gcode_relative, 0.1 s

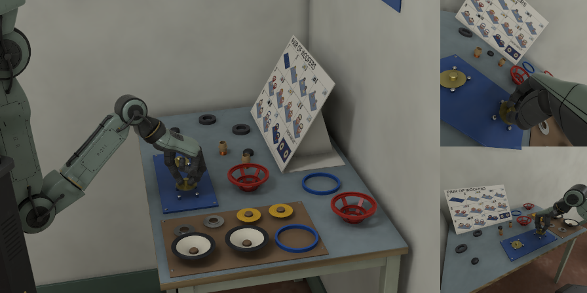R 420 -238 55, 0 0 -100, 57 -82 0, 8, tips 19 44 149, 31 70 150, 8 70 150, -14 52 68. Base. Camera -947 -1022 999, 79 39 -48, 42 -91 -5

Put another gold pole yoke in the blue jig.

G91 G1 X0.3 Y-0.2 Z-4.5 A-0.5 B-0.8 C0.0 S0.0
